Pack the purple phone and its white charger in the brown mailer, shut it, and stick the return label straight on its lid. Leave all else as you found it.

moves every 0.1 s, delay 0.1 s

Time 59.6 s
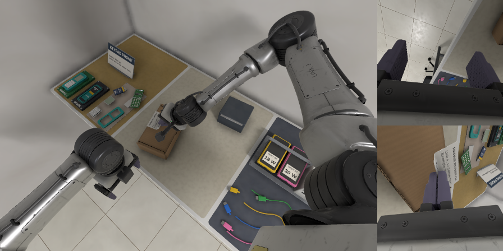C560 R476653343442578524428438530000e566572358 L454634283498599489549510587094e413588218 E448561

R501518499493501483500e481499501
R503513499493500483500e481498500
R503511499493500483500e480495500
R503510499492500483500e478497499
R501510499493500483500e481501499
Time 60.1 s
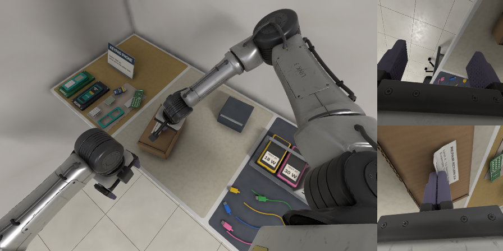C560 R477660342467593514414464536000e558572358 L454634283498599489549510587094e413588218 E448561

R501509499493500485500
R501508499494500488500
R501507500496500491540
R501506500499501495540
R501506500500501498540
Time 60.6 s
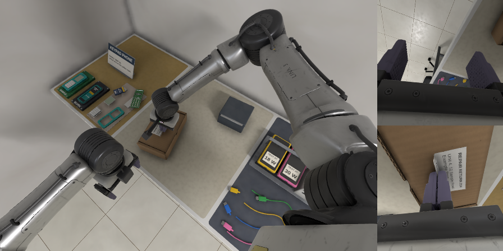C560 R477662342489599505408488538000e548572357 L454634283498599489549510587094e413588218 E448561

R501506500500500500540
R501505500500500500536
hold
hold
hold
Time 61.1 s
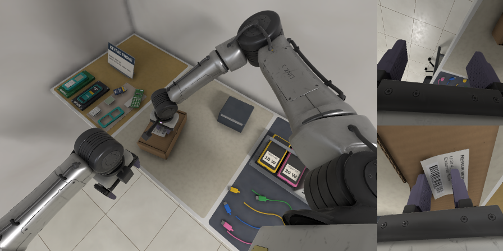C560 R477664342489599504408488538038e548572357 L454634283498599489549510587094e413588218 E448561

hold
hold
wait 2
R498499501499500497492
R495498502497500493500
R493499502497500492500
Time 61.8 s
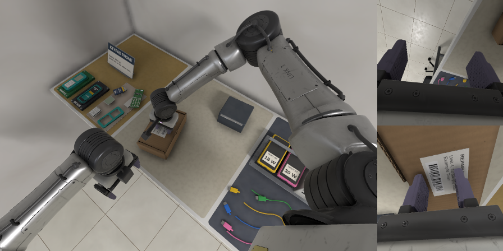C560 R476663343494600503408493538043e545572356 L454634283498599489549510587094e413588218 E448561

R495502502497500494500
R498504500498500496500
R500505500
R500505500
R500505500
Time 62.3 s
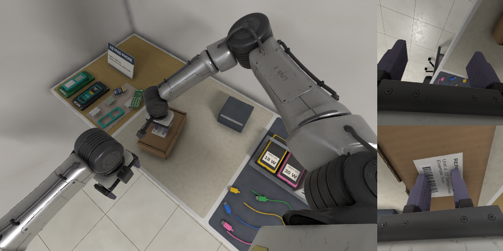C560 R475664343500600500408500538034e542573355 L454634283498599489549510587094e413588218 E448561

R501506500
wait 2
R501495500
R501483500500500500540e502489501
R499465500500500500540e507478502 Le500497501
R500453501500500500540e511474503 Le500499501
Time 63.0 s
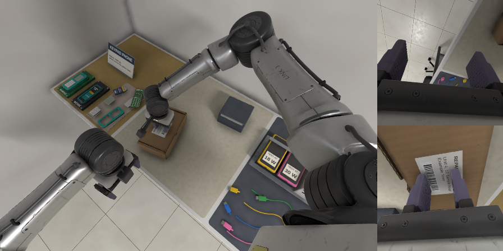C560 R475662343500600500408500538035e543571356 L454635283498599489549510587094e413589218 E448561

R500449500500500500540e513473502
R500449499500500500540
R500460500499500499540
R500472500499500499536
R500487500
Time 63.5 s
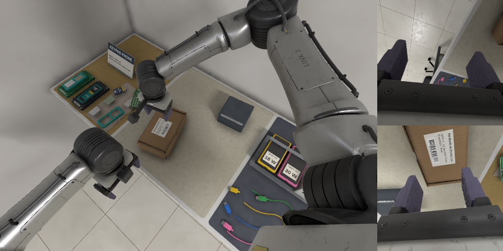C560 R475636343500600500408500538067e549558357 L454634283498599489549510587094e413588218 E448561

hold
hold
hold
hold
hold
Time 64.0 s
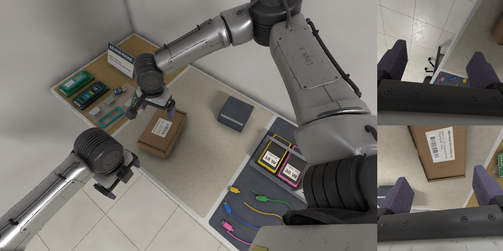C560 R475633343500600500408500538094e550556357 L454634283498599489549510587094e413588218 E448561

hold
hold
hold
hold
hold
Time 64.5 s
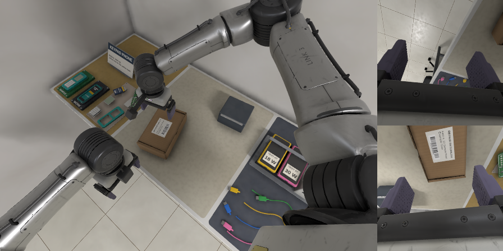C560 R475633343500600500408500538094e550556357 L454634283498599489549510587094e413588218 E448561

done
